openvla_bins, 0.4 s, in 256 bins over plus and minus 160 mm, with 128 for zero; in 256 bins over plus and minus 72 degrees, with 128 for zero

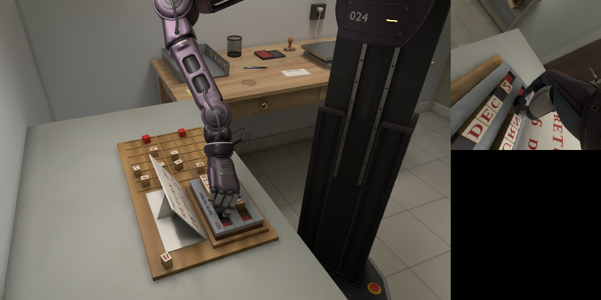R -6 128 756, -20 85 48, 37 52 -77, 11, tips 13 23 104, 13 55 105, 6 37 53, -8 36 47, -18 35 42. Base. Camera 591, 0 -83 -56

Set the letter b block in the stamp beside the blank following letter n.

131 126 99 128 140 138 38 128 128 128 128 129 128 128 127 132 128 128 133 128 126 131 128 128 128
